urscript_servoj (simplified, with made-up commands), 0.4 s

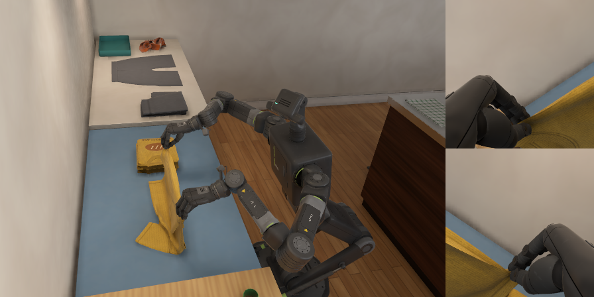R joints 103 60 -77 125 40 -74 69, 570 -221 208, 47 0 -88, 88 0 47, 0, tips 14 42 125, 22 49 125, 8 54 128, -12 47 122, -28 49 109. L joints 93 56 -65 125 38 -79 65, 569 210 209, 47 0 -88, -88 0 -47, 0, tips 15 -37 125, 21 -52 126, 4 -53 127, -12 -47 122, -27 -49 109. Torso joints 168. Base. Camera 730 1217 1153, -23 -80 -55, -97 24 6
right: servoj([1.7925, 1.0473, -1.3457, 2.1739, 0.6912, -1.2837, 1.2019])
right: rq_move(255)
right: set_thumb([0.014, 0.042, 0.125])
right: set_index([0.022, 0.049, 0.125])
right: set_middle([0.008, 0.054, 0.128])
right: set_ring([-0.012, 0.047, 0.122])
right: set_little([-0.028, 0.049, 0.109])
left: servoj([1.6275, 0.9856, -1.1431, 2.1755, 0.6601, -1.3746, 1.1355])
left: rq_move(254)
left: set_thumb([0.015, -0.037, 0.125])
left: set_index([0.021, -0.052, 0.126])
left: set_middle([0.004, -0.053, 0.127])
left: set_ring([-0.012, -0.047, 0.122])
left: set_little([-0.027, -0.049, 0.109])
set_torso([0.168])
set_base([0.000, 0.000, 0.0000])

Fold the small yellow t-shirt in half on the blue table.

right: servoj([1.7908, 1.0513, -1.3912, 2.1673, 0.6685, -1.2551, 1.2220])
right: set_thumb([0.020, 0.080, 0.102])
right: set_index([0.018, 0.027, 0.114])
right: set_middle([0.005, 0.038, 0.119])
left: servoj([1.6167, 0.9916, -1.1802, 2.1729, 0.6365, -1.3486, 1.1563])
left: rq_move(255)
left: set_thumb([0.020, -0.078, 0.103])
left: set_index([0.018, -0.027, 0.114])
left: set_middle([0.005, -0.039, 0.119])
left: set_little([-0.028, -0.049, 0.109])
set_torso([0.175])
set_base([0.000, 0.000, -0.0003])
